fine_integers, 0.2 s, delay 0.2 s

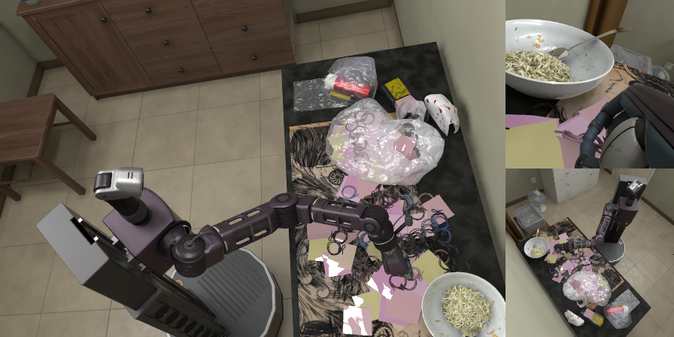R 470 -592 55, 30 -30 -91, -70 -71 0, 0, tips 15 34 91, 16 43 92, 6 38 53, -9 35 47, -18 35 43. Camera 94 -759 1375, 21 49 -84, 69 -69 -23
47022,-59183,5519,26967,-11101,5985,0,1455,3363,9115,1612,4328,9219,575,3789,5268,-878,3549,4739,-1827,3496,4270

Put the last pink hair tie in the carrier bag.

50022,-57040,11711,27612,-7786,5895,0,1612,4392,8532,1778,3384,8623,576,3792,5259,-906,3570,4723,-1770,3432,4314
